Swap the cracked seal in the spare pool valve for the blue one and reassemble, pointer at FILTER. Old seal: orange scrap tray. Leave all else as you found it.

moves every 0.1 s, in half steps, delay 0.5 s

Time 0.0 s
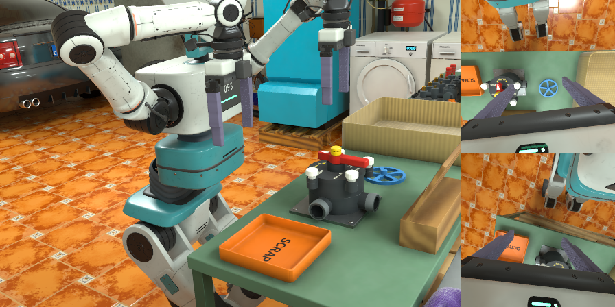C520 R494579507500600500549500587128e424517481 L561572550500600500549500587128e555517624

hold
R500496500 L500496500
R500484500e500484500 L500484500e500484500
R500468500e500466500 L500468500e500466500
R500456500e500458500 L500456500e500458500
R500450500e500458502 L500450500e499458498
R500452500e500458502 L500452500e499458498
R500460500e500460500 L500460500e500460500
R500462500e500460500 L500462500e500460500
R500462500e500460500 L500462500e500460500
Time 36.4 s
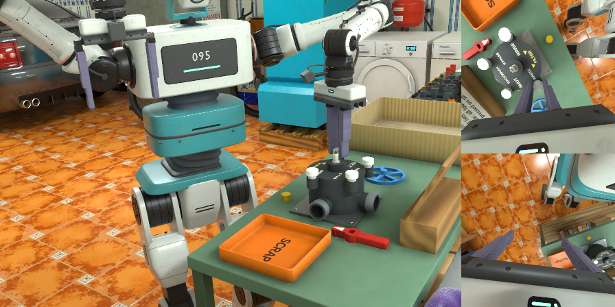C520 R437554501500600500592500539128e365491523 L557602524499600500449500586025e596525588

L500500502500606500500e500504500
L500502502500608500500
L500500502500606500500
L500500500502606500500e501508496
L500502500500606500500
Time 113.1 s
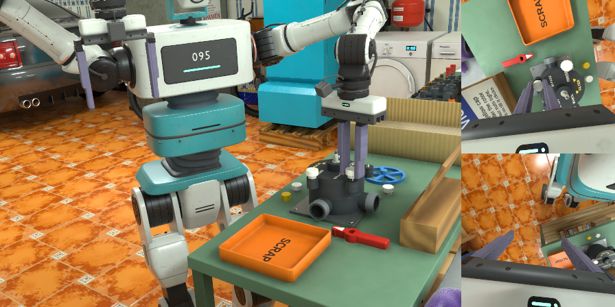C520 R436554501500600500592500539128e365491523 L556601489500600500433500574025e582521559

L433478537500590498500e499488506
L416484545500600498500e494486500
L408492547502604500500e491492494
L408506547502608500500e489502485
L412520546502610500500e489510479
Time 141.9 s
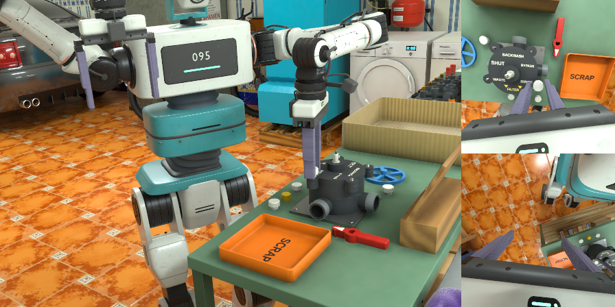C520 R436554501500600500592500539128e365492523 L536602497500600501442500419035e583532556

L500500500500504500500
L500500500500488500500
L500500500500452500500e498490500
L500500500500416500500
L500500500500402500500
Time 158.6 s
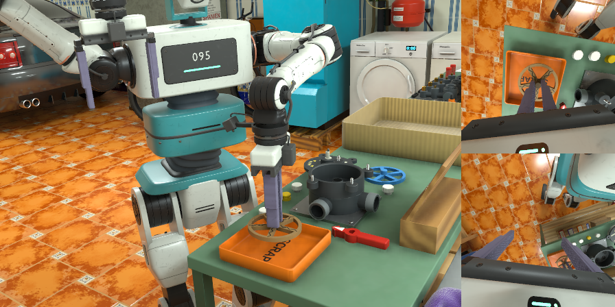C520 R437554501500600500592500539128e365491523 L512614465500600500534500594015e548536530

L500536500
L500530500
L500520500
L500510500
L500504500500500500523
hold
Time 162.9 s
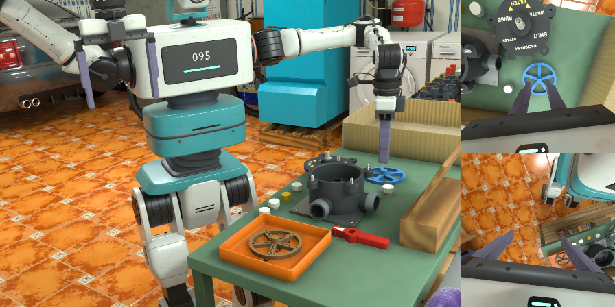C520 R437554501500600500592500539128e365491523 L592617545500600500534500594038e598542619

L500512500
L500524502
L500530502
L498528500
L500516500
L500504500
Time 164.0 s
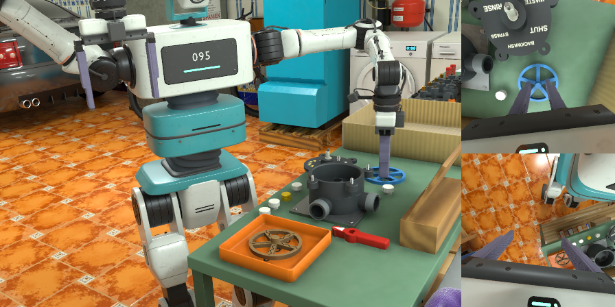C520 R436554501500600500592500539128e365491523 L592625545500600500534500594038e599543618

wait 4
L498480500
L497456497500496500500
L490432489500492500500e499482498
L480418482500490500500e502476486
L465418468500486500500e504472468
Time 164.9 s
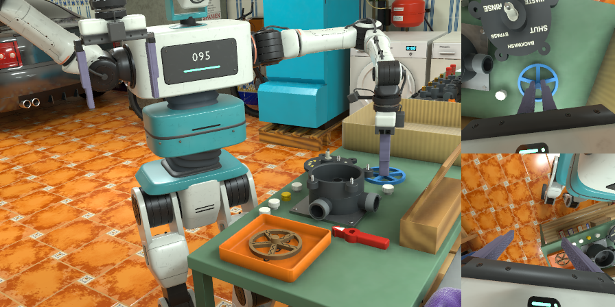C520 R437554501500600500592500539128e365491523 L592625545500600500534500594015e599543618

L453430457502482500500e505462450
L444444444502478500500e503462431
L435456438500476502500e498462425
L430470435500476502500e492462418
L428478432498476500500e486462416
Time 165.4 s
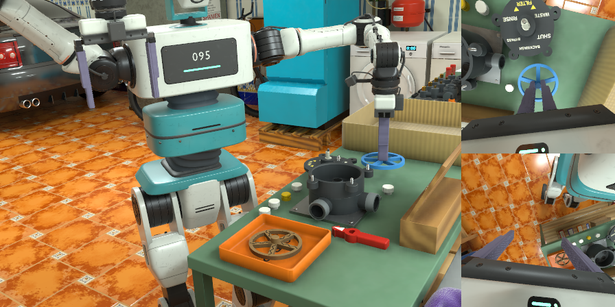C520 R437554501500600500592500539128e365491523 L589611543500600499529500596015e599539617

L428486432498478500500
L428490432500480502500
L434500436500482502500
L440508443498484501500
L460514461498488501500
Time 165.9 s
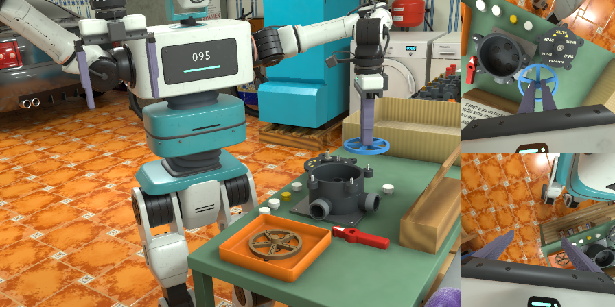C520 R437554501500600500592500539128e365491523 L571596526500600501506499600015e597527593

L480518481498492500500
L492514492e496496493
hold
hold
hold
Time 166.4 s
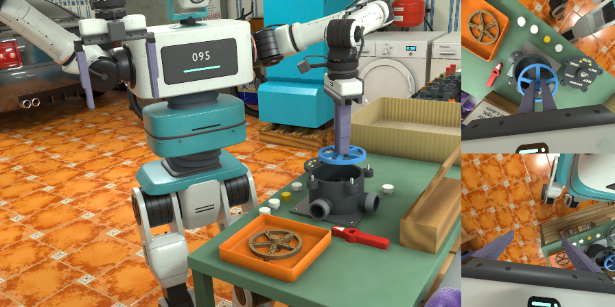C520 R436554501500600500592500539128e365491523 L553596508500600500488500599015e590523572

L501516502
L501532502
L502540500
L500542500
L500538500
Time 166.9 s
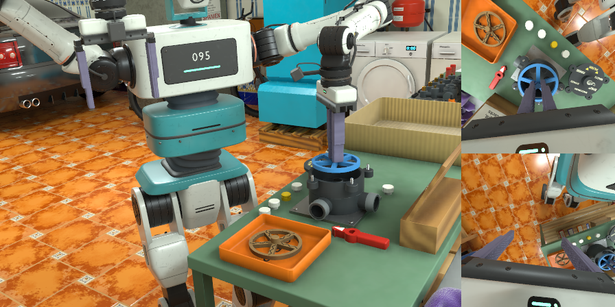C520 R436554501500600500592500539128e365491523 L551598507500600500486500599015e590522571

L500538500
L500534500
L500530502
L500526502
L502522500
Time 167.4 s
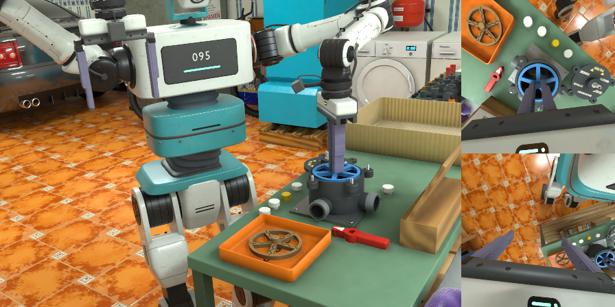C520 R436554501500600500592500539128e365491523 L552606507500600499486501599015e591526570

L502516500
hold
hold
L500506502
L500502502500500500523
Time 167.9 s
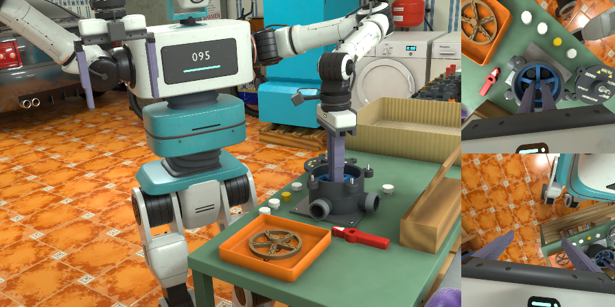C520 R436554501500600500592500539128e365491523 L552612507501600499486501599015e591529569

L500500502
hold
hold
hold
hold
hold
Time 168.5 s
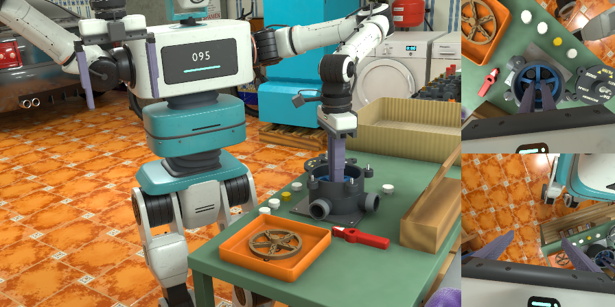C520 R437554501500600500592500539128e365491523 L552613507500600500486500599015e591529569

hold
L500478498e499486504
L502458500500502500500e498476508
L500448506
L501448519500504500497
L505458545500512500497
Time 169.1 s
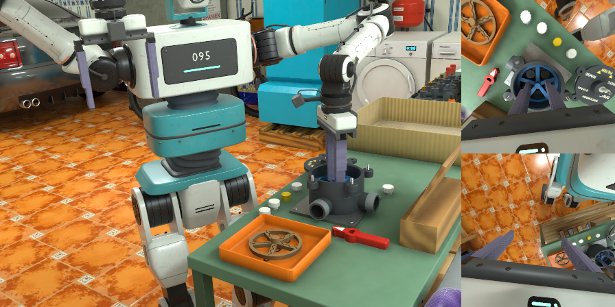C520 R437554501500600500592500539128e365491523 L552613507500600500486500599038e591529569

L507472572500520500500
L510488591502524500500
L510498599502528500500
L509504601502532500500e520518592
L510506599502532500500
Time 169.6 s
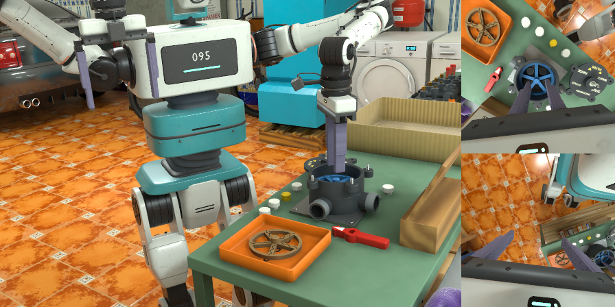C520 R436554501500600500592500539128e365491523 L552601510500600500489500599038e592524576

L509510593502530500500
L508514581502526500500
L506518557502518499500
L502520532502512499500
L500514515
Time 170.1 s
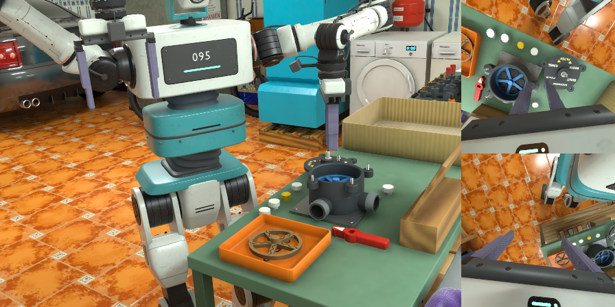C520 R437554501500600500592500539128e365492523 L554599536500600499515501599035e598529600

hold
L502500500500500500500
hold
hold
L500522500
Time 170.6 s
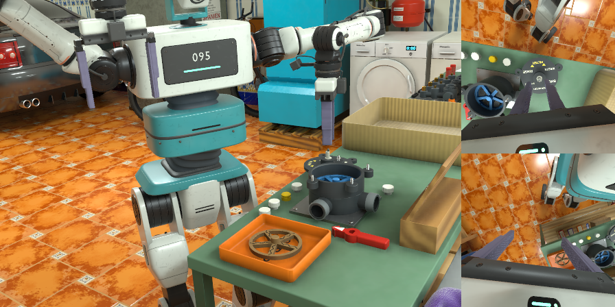C520 R436554501500600500592500539128e365492523 L556603552500600500534500594035e599536614

L500542500
L500544500
L500536500
L498522500
hold
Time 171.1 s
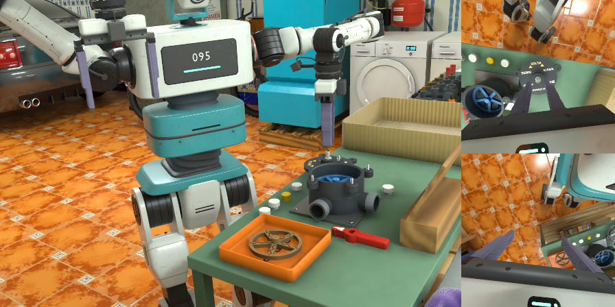C520 R436554501500600500592500539128e365492523 L556604552500600500534500594035e599537614

L500500500
L500500500500500500465
hold
hold
hold
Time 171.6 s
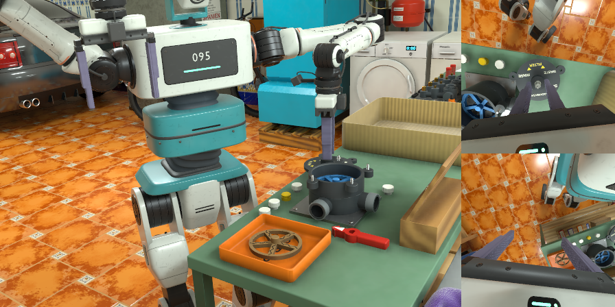C520 R437554501500600500592500539128e365492523 L556613552500600500534500594035e599539613

hold
hold
hold
hold
L500476500500502500500
L500448498
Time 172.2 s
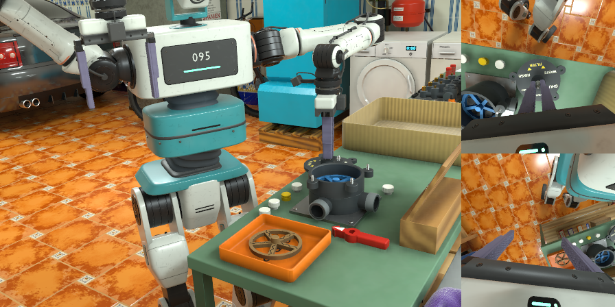C520 R437554501500600500592500539128e365492523 L556613552500600500534500594013e599539613

L501422490500506500500e498472493
L497404479500510500500e497456479
L495402462500512500500
L495416445500514500500
L493440424500516500500
L491462407498516500500
L491480399498516500500
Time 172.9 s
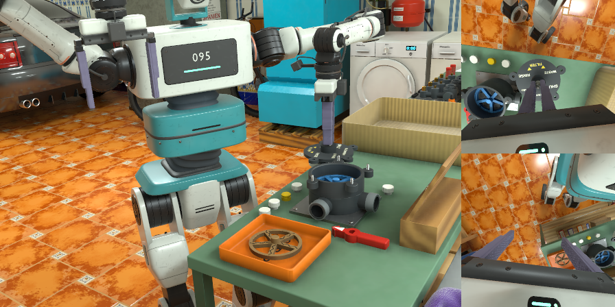C520 R437554501500600500592500539128e365492523 L556600551500600500537500593013e599536613

L490492394498516500500
L491500399498514500500e470480414
L493504407498512500500e471486427
L494512434498508500500e480498448
L497518462498504500500e489504470
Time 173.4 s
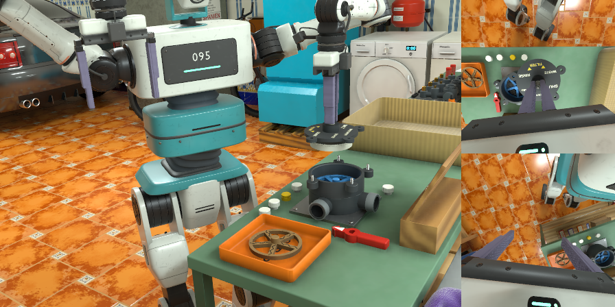C520 R437554501500600500592500539128e365491523 L554583531500600501550500587013e597523596

L502514484498502500500
hold
hold
hold
hold
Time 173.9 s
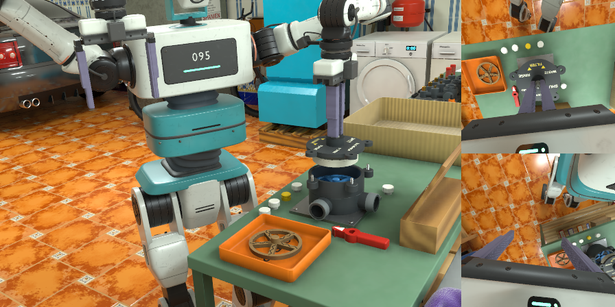C520 R436554501500600500592500539128e365491523 L552585507499600501559500581013e589519572

L500512500
L500526500
L500534500
L498532500
L500526502
L500518502
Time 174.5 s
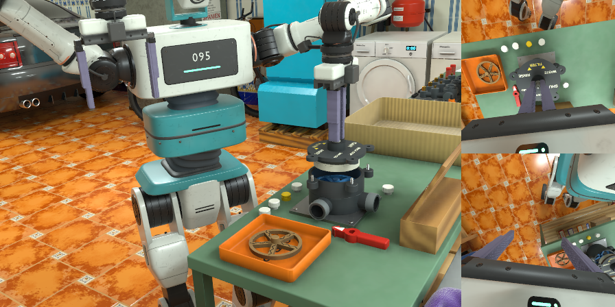C520 R437554501500600500592500539128e365491523 L552587507500600500560500580013e589519572

L500514500
L500514500
L500514500
L500512500
hold
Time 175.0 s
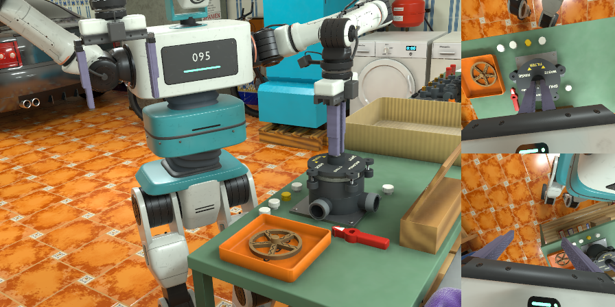C520 R437554501500600500592500539128e365492523 L552595507500600500560500580013e590523571

hold
hold
L500502500500500500523
hold
hold
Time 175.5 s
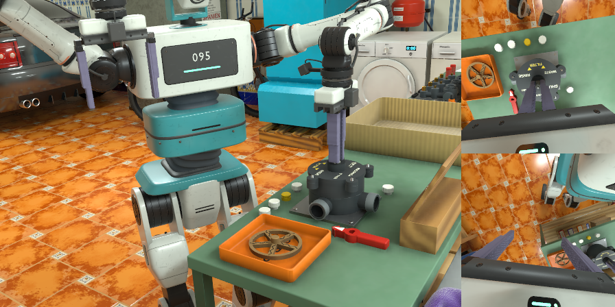C520 R437554501500600500592500539128e365491523 L552599507500600500560500580013e590525571

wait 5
L500476500
L500456502e495476505
L494452509500498500500
L484462521500496500506
L466482543500496500500
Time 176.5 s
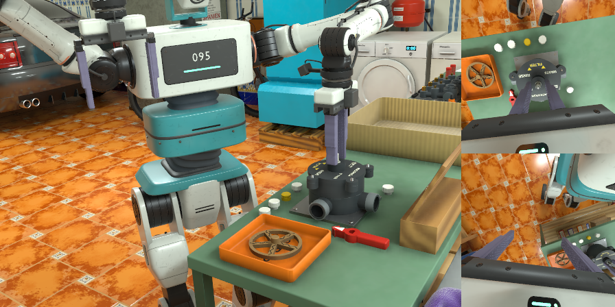C520 R437554501500600500592500539128e365492523 L552599507500600500560500580036e590525571

L448504565500496500500
L442524574500494500500
L442542572500494500500e504502509
L451566562502496500500e502508499
L463582548502496500500
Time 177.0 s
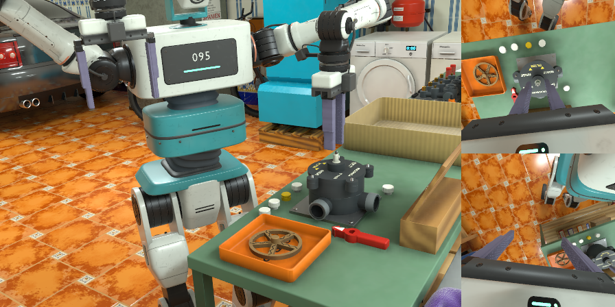C520 R436554501500600500592500539128e365491523 L549589510500600500558501581036e590520574

L476588531501496502500
L485586517501496502500
L494566509
L497544503
L500522500
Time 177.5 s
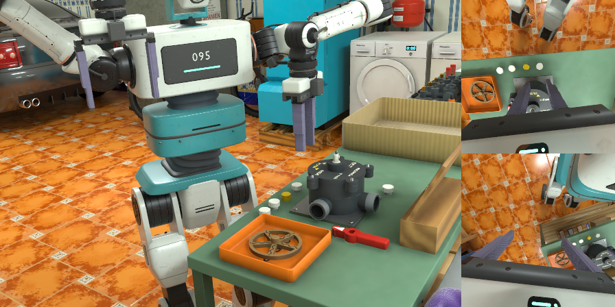C520 R436554501500600500592500539128e365491523 L535601529501600500554500584042e592522575

hold
hold
hold
L500516500
L500534500
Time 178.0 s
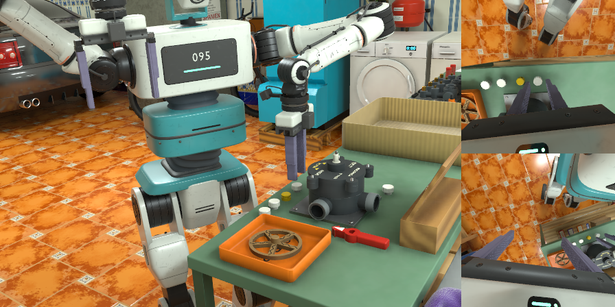C520 R436554501500600500592500539128e365491523 L532619532500600501552500585042e592530572

L500536500
L500530500e498508491
L500516500
hold
hold
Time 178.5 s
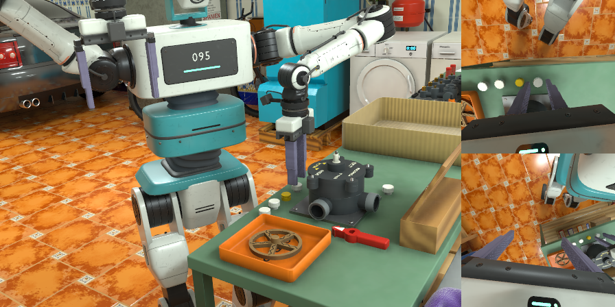C520 R436554501500600500592500539128e365491523 L532623532500600500552500585042e592532571

L500500500498500500460
L500500500498500500460
L500500500500500500460
hold
L500500500500500500474
hold
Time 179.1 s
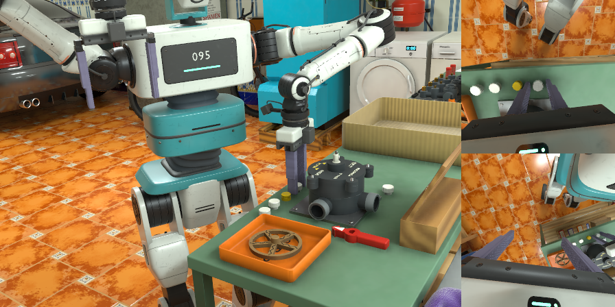C520 R436554501500600500592500539128e365491523 L532627532500600500552500585042e592533569

hold
hold
hold
hold
L500480500500496500500
L502456500500490500500
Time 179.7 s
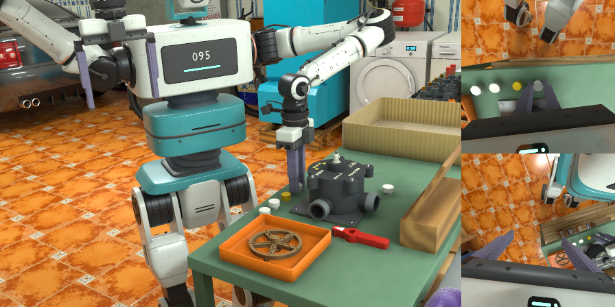C520 R437554501500600500592500539128e365491523 L532627532500600500552500585025e592533570

L507434498500474500500
L512418495502458500500
L525412492502444500500
L540418489500432500500e505464545
L558436484500428500500e509476548
L573456479502430500500e510492544
L576478476502438500500
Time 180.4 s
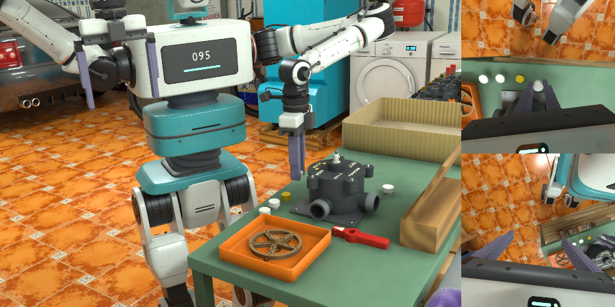C520 R437554501500600500592500539128e365491523 L533613532500600500535500594025e593527574

L569494478500450498500
L550506484499468498500
L527516492499484498500
L511512497
hold
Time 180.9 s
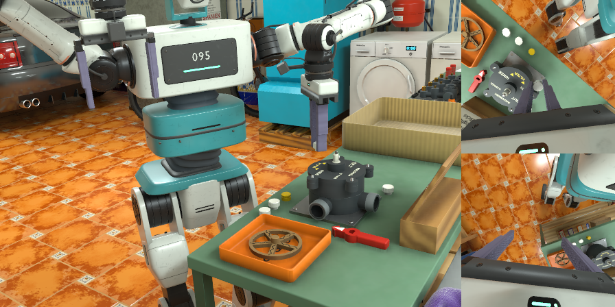C520 R437554501500600500592500539128e365492523 L550598527499600500471499596025e595523587

L500500500500500500500
hold
hold
L500506500
L500512500
